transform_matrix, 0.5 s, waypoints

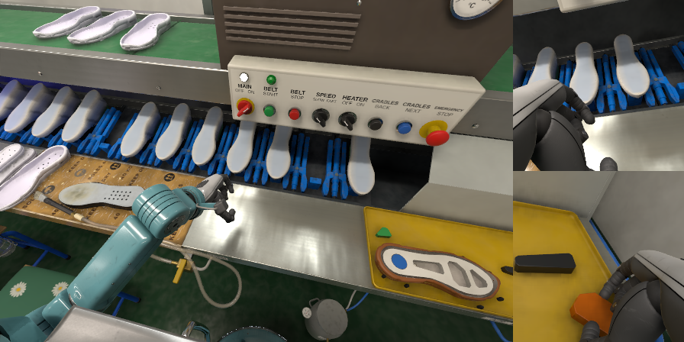R 366 -634 2, 14 11 -98, 62 -78 0, 19, tips 17 22 106, 17 69 108, 6 43 69. L 426 134 110, 15 -48 -87, -95 -31 0, 31, tips 16 -15 107, 16 -78 108, 7 -43 74. Base. Head 12 50. Camera 151 16 586, 63 13 -77, 21 -98 0
right matrix: 0.771 0.620 0.145 0.366 0.610 -0.785 0.111 -0.634 0.183 0.003 -0.983 0.002; gripper: 0.019; thumb: 0.017 0.022 0.106; index: 0.017 0.069 0.108; middle: 0.006 0.043 0.069
left matrix: 0.268 -0.951 0.152 0.426 -0.824 -0.308 -0.476 0.134 0.499 0.002 -0.866 0.110; gripper: 0.031; thumb: 0.016 -0.015 0.107; index: 0.016 -0.078 0.108; middle: 0.007 -0.043 0.074
base: 0.000 0.000 0.000
head: 0.211 0.872

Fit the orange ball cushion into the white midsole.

right matrix: 0.854 0.515 0.070 0.373 0.504 -0.853 0.132 -0.587 0.127 -0.077 -0.989 0.041; gripper: 0.017; thumb: 0.017 0.023 0.105; index: 0.017 0.067 0.107
left matrix: 0.268 -0.951 0.152 0.426 -0.824 -0.308 -0.476 0.134 0.499 0.003 -0.866 0.110; middle: 0.007 -0.044 0.073
